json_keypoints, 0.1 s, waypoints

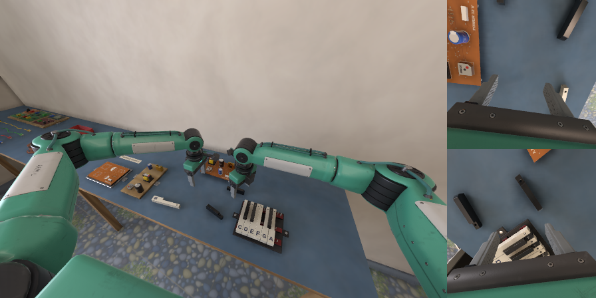R 548 66 97, 0 1 -100, 85 -52 -1, 80. L 562 271 93, -2 0 -100, -99 16 2, 80. Base. Camera 145 24 623, 76 23 -61, 28 -96 0
{"right": {"points": [548.5, 64.7, 217.3, 505.2, 91.7, 97.6, 591.0, 39.6, 96.9]}, "left": {"points": [564.2, 271.0, 212.7, 512.9, 279.3, 93.5, 611.8, 263.6, 91.9]}, "base": [0.0, 0.0, 0.000]}

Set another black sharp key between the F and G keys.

{"right": {"points": [545.0, 67.1, 219.2, 502.4, 94.1, 99.3, 588.0, 41.7, 99.1]}, "left": {"points": [560.7, 273.0, 214.1, 509.9, 280.9, 94.7, 608.7, 265.1, 93.6]}, "base": [-57.8, 3.8, 0.158]}
